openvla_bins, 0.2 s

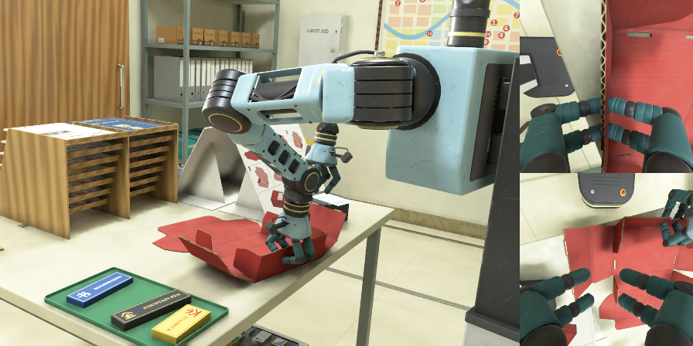R 147 55 1372, -17 98 11, -69 -4 -72, 32, tips 19 -26 113, 19 23 111, -19 23 111, -19 -23 112. L 65 217 1221, -12 94 31, -69 -30 65, 0, tips 19 7 107, 19 -6 107, -19 -6 107, -19 6 107. Base. Camera 516, 5 -97 -23

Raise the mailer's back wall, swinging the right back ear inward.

128 128 128 128 128 128 36 128 139 121 128 116 121 128 116 121 128 141 120 129 124 127 129 128 128 0 128 128 128 128 128 128 128 128 128 128 128 128 128 128 128
